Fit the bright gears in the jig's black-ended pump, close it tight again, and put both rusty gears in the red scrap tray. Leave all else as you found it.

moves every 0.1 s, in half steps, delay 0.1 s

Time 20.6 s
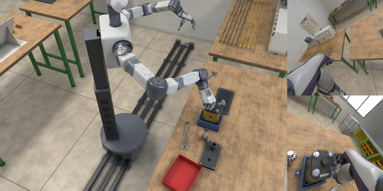C546 R590793507500600500559500419004t516533624i516560626m507544567r490540559l479540553e508726482 L574763683500600500401500483096t515512623i521394624m504394625r487393622l472396602e495749732

R499502501501390499500m500500497r500501498l500501498
R500500500503404500500
R500500500503414500500
R500502500501420501500m500501499r499502499
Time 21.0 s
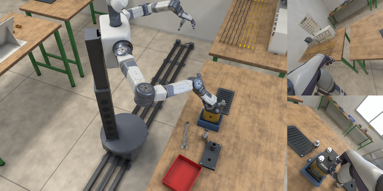C546 R590793507500600499598500482004t516533624i516560626m507544563r490541557l478541551e493729475 L574764683500600500401500483096t515512623i521394624m504394625r487393622l472396602e495749732

R499502501501424499500
R499502501503424500500
R500502500501424501500
R500500500501422501500e533492513 Le500502500
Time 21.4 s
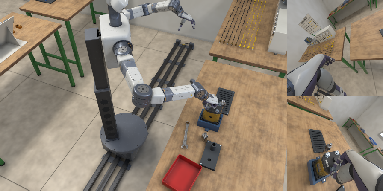C546 R590793508500600499593500536004t515533624i516560626m507545563r490543556l478541551e491729474 L574764683500600500401500483096t515512623i521394624m504394625r487393622l472396602e495749732

R500500500500416500500
R500500500500410500500
R500502500500396500500
R500500500500390500500
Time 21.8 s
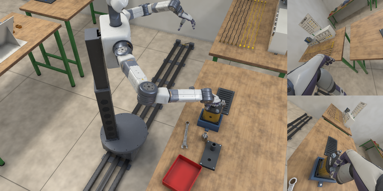C546 R590793508500600500560500580004t515533624i516560626m507545563r490543556l478541551e499728478 L574764683500600500401500483096t515512623i521394624m504394625r487393622l472396602e495749732

R500500500500418500500
R500500500500462500500
hold
hold
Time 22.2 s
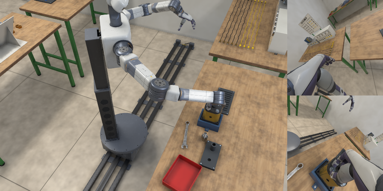C546 R590793508500600500511500599004t516533624i516560626m507545562r490543556l478541551e512730485 L574764683500600500401500483096t515512623i521394624m504394625r487393622l472396602e495749732

hold
R500500500499508501500t500507498i501492497
R500500500499520501500t500501500i500499500
R499500499500550500500t500498500i500502500
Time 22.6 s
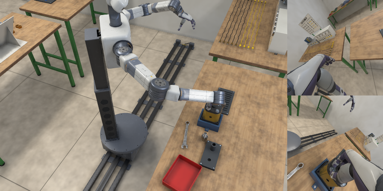C546 R590793508500600500512500599005t515533624i516560625m507545562r490543556l478541551e512730485 L574764683500600500401500483096t515512623i521394624m504394625r487393622l472396602e495749732

R499500499500576500500t500496500i499504500
R497500497500590500500t501496500i500505500
R499500499501592499500
R500500500500592497500t501499500i500502500
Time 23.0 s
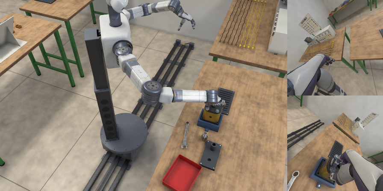C546 R590793508499600499553501585011t515529624i515564626m507545562r490543556l478541551e501729479 L574763683500600500401500483096t515512623i521394624m504394625r487393622l472396602e495749732

R501500501500586497500
R501500501500580500500
R500502500500576500500t499500500m500499505r500499502l501498502
R500502500500578500500l501498503
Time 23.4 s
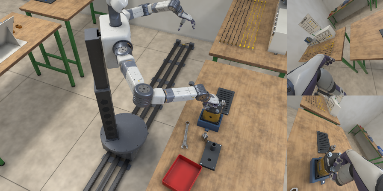C546 R590793508500600500591501541013t516528624i515566626m507545562r490543556l478541551e492729474 L574764683500600500401500483096t515512623i521394624m504394625r487393622l472396602e495749732

R500500500500580500500m500500502
R501500499500582500500m500500502r500500502
R503502500500590500500l500500501e535494511
R501502501500604500500r500499504l500500503
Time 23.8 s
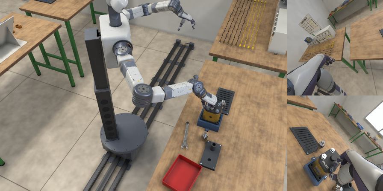C546 R590793508499600500600501495012t515528624i515566626m507544566r490542558l479539554e492729475 L574764683500600500401500483096t515512623i521394624m504394625r487393622l472396602e495749732

R500500500500616500500m499500502r500499505e579488536 Le499500501
R500500500497624500500r500499503l500500502
R501500499497626503500m500500502l500500502
R501502501499628501500m500500502r500500501e603498571
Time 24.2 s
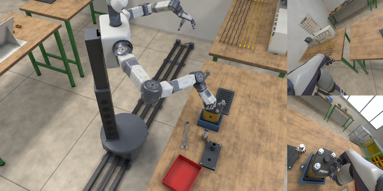C546 R590793508500600501572501431012t515528624i515566626m506544569r490541563l478539556e505728480 L574764683500600500401500483096t515512623i521394624m504394625r487393622l472396602e495749732

R501502501500618503500t500505500i500494500m500500505r500500503l501500502
R499500501500596503500l501500502
R499500501500570503500t500505500i501494500
R499500501499544501500t500502500i500498500
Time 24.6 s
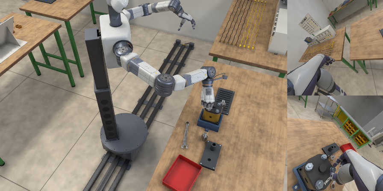C546 R590793508501600500492500400007t515531624i515562626m506543574r490540566l479539559e521728492 L574764683500600500401500483096t515512623i521394624m504394625r487393622l472396602e495749732

R499500501499522501500t501505499i501493498m500500499r500500499l500500499
R499500501501506501500t501510497i501488496m500500497r500500497l500500497
R500500500501482501500t502514495i503485494l501500497
R500500500500454500500m500500497r500500497e477490478
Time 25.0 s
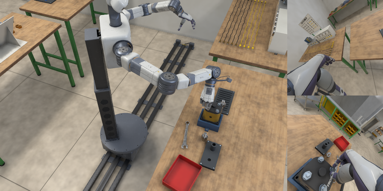C546 R590793508500600500472500404004t515533624i515560626m506544573r490540565l479539558e525729495 L574764683500600500401500483096t515512623i521394624m504394625r487393622l472396602e495749732

R500500500500424500500t501514496i502485495m500500497r500500497l501501498
R500500500500398500500m500500497l500500498
R500500500500380500500t501514496i502485495m500500497r500500497l500500498
R500500500500374500500m500500497l500500498
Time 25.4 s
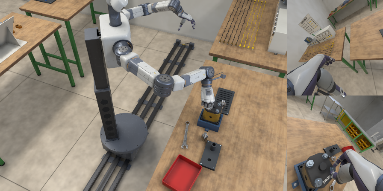C546 R590793508500600500518500402004t515533624i515560625m506544569r490540561l479540555e517728488 L574764683500600500401500483096t515512623i521394624m504394625r487393622l472396602e494748732

R500500500501374499500m500500497r500501497l500501498
R500500500503378500500
R500500500501386499500m500500497r500501498l500501498
R500500500501402499500
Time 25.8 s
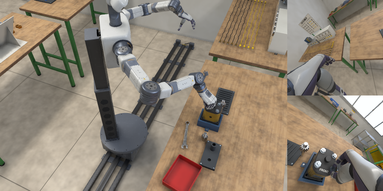C546 R590793508499600500586501449004t516534624i515560626m507544566r490541558l479540553e499729477 L574763683500600500401500483096t515512623i521394624m504394625r487393622l472396602e494748732

R500500500501416499500
R500500500503420500500m500501499r499501499l500501499
R500500500503422500500
R500500500500422500500
